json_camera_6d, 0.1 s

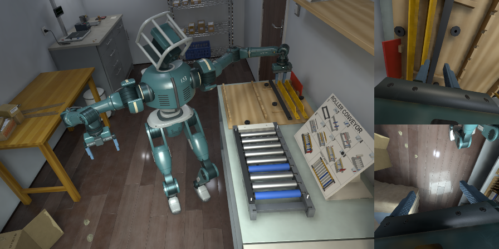R -385 129 1178, 12 79 61, 92 -31 22, 110. L 601 -280 1626, 12 79 60, -99 8 8, 34. Base. Camera 972, -12 -79 -61
{"right": {"position": [-0.385, 0.129, 1.178], "rotation": [-0.365, -0.534, 0.763, 0.923, -0.312, 0.224], "gripper": 0.110}, "left": {"position": [0.601, -0.280, 1.626], "rotation": [-0.015, 0.608, -0.794, -0.993, 0.085, 0.083], "gripper": 0.034}, "base": [0.000, 0.000, 0.000]}

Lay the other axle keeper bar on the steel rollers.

{"right": {"position": [-0.385, 0.128, 1.178], "rotation": [-0.365, -0.533, 0.763, 0.923, -0.312, 0.224], "gripper": 0.110}, "left": {"position": [0.604, -0.256, 1.644], "rotation": [-0.018, 0.610, -0.792, -0.993, 0.084, 0.088], "gripper": 0.034}, "base": [0.000, 0.000, 0.000]}
